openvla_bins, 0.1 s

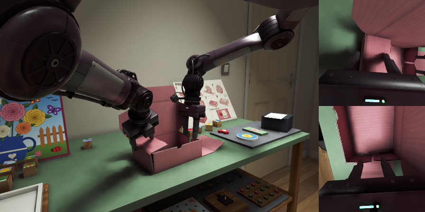R 126 113 771, -5 100 9, -55 -10 83, 46. L -58 126 663, 1 72 70, 77 -45 46, 63. Base. Camera 323, -3 -98 -17

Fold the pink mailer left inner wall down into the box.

128 128 128 128 128 128 111 129 133 130 130 126 130 137 128 128 128
